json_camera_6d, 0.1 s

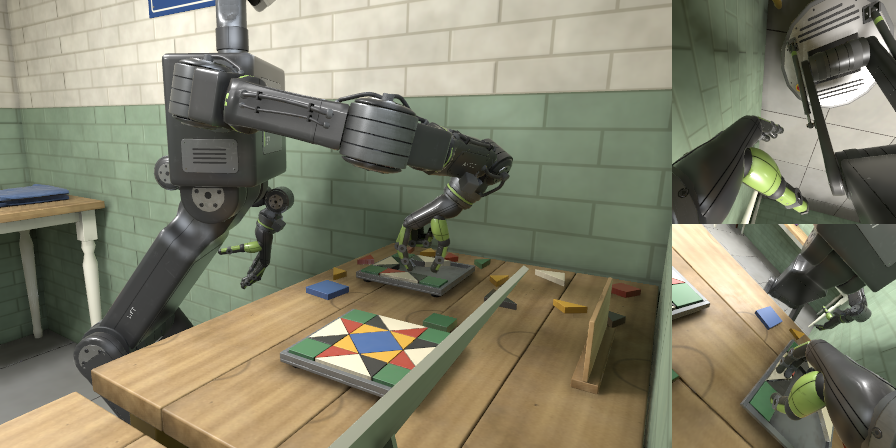R 163 76 902, 0 98 21, -93 -8 37, 30, tips 15 24 124, 24 69 126, 7 70 125, -10 40 66, -21 40 59. L -271 118 1271, -88 47 -2, -41 -79 -45, 96, tips 15 12 123, 21 -106 124, 4 -106 125, -13 -107 122, -28 -104 102. Base. Camera 1135, 0 -98 -21
{"right": {"position": [0.163, 0.076, 0.902], "rotation": [-0.379, 0.192, -0.905, -0.925, -0.083, 0.370], "gripper": 0.030, "thumb": [0.015, 0.024, 0.124], "index": [0.024, 0.069, 0.126], "middle": [0.007, 0.070, 0.125], "ring": [-0.010, 0.040, 0.066], "little": [-0.021, 0.040, 0.059]}, "left": {"position": [-0.271, 0.118, 1.271], "rotation": [0.228, 0.386, -0.894, -0.414, -0.792, -0.448], "gripper": 0.096, "thumb": [0.015, 0.012, 0.123], "index": [0.021, -0.106, 0.124], "middle": [0.004, -0.106, 0.125], "ring": [-0.013, -0.107, 0.122], "little": [-0.028, -0.104, 0.102]}, "base": [0.000, 0.000, 0.000]}

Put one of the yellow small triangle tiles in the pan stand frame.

{"right": {"position": [0.164, 0.076, 0.902], "rotation": [-0.379, 0.192, -0.905, -0.925, -0.083, 0.370], "gripper": 0.030, "thumb": [0.015, 0.024, 0.124], "index": [0.024, 0.069, 0.126], "middle": [0.007, 0.070, 0.125], "ring": [-0.010, 0.040, 0.066], "little": [-0.022, 0.039, 0.059]}, "left": {"position": [-0.271, 0.118, 1.271], "rotation": [0.228, 0.385, -0.894, -0.415, -0.793, -0.447], "gripper": 0.096, "thumb": [0.015, 0.012, 0.123], "index": [0.021, -0.106, 0.124], "middle": [0.004, -0.106, 0.125], "ring": [-0.013, -0.107, 0.122], "little": [-0.028, -0.104, 0.102]}, "base": [-0.005, -0.007, 0.108]}
